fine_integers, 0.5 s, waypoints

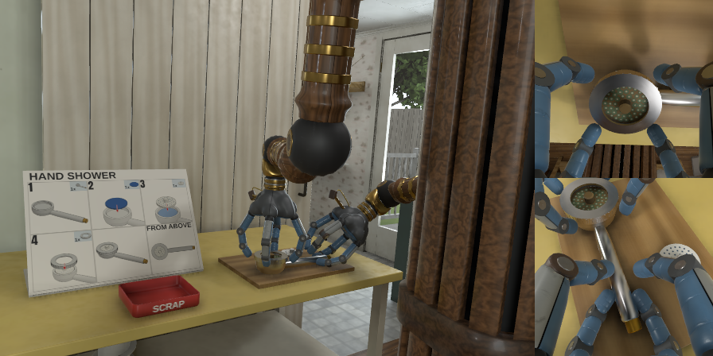R 574 6 46, 10 76 -64, 64 -55 -54, 39, tips 0 -30 179, 30 0 179, 0 29 179, -30 0 179. L 539 157 61, 0 1 -100, 87 -49 -1, 101, tips 0 61 179, 61 0 179, 0 -60 179, -61 0 179. Camera -520 546 416, 94 -32 -13, -32 -95 6
57368,553,4613,-21933,-7364,-4807,3867,0,-2977,17920,2962,2,17868,0,2850,17858,-2991,-16,17883,53942,15735,6108,-27011,-15888,-5,10146,0,6112,17917,6081,4,17877,-31,-5994,17854,-6118,-18,17875

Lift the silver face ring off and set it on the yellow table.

57393,578,4566,-21933,-7362,-4822,3641,0,-2961,17915,2973,2,17932,-299,2562,17747,-2721,447,17792,53966,15624,6063,-27013,-15888,-7,7268,0,4648,17701,4445,2,17606,-12,-4397,17609,-4458,10,17634
